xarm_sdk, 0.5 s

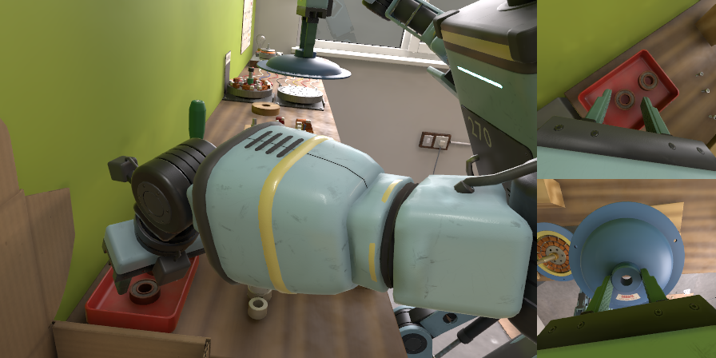R 440 -305 273, 0 0 -100, 16 -99 -1, 49. L 636 269 39, 33 -39 -86, -76 -65 0, 52. Base. Camera 484 689 387, 1 -91 -42, -99 -5 9
right.set_servo_cartesian([439.9, -305.4, 273.1, -179.7, 0.1, 9.4])
right.set_gripper_position(377)
left.set_servo_cartesian([635.5, 268.6, 39.0, 179.8, -30.9, -49.6])
left.set_gripper_position(402)
base.move(0.0, 0.0, 0.0)

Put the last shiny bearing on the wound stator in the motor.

right.set_servo_cartesian([439.8, -305.5, 274.4, -179.8, 0.1, 9.3])
right.set_gripper_position(300)
left.set_servo_cartesian([592.9, 249.0, 104.6, 180.3, -30.8, -52.9])
left.set_gripper_position(424)
